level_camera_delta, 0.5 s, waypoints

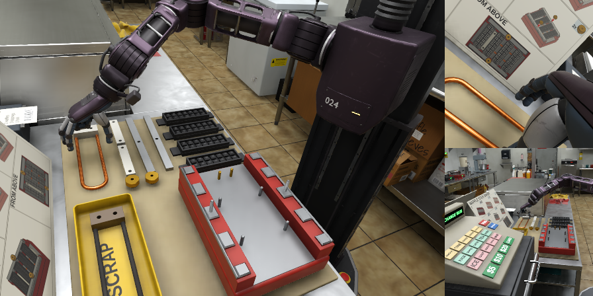R -251 424 548, 0 100 -4, -91 -2 -42, 68, tips 12 -1 105, 20 79 106, 5 79 105, -8 34 56, -18 33 50. Base. Camera 484, 7 60 80, 99 -11 0

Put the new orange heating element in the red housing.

R453508593504500501499t500500500i500499500m500499500r500500500l500500500 B500500500
